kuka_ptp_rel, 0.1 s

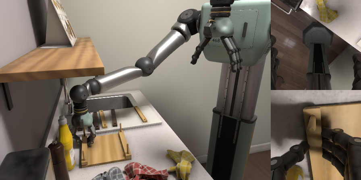R joints 47 13 8 36 -25 -84 -139, 684 -376 943, 0 0 -100, -86 52 1, 18, tips 0 -19 144, 23 16 146, 0 16 146, -23 16 146. L joints 133 23 -104 120 -73 36 -82, 406 63 1327, 0 0 -100, 0 -100 0, 126, tips 0 76 145, 23 -74 147, 0 -74 147, -23 -74 147. Torso joints 939. Base. Camera 1057 343 1465, -66 -67 -33, -71 70 -1

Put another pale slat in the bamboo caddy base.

R: PTP_REL {A1 0.07, A2 0.00, A3 -0.08, A4 -0.18, A5 0.08, A6 0.13, A7 -0.03}
R: GRIP(2.9)
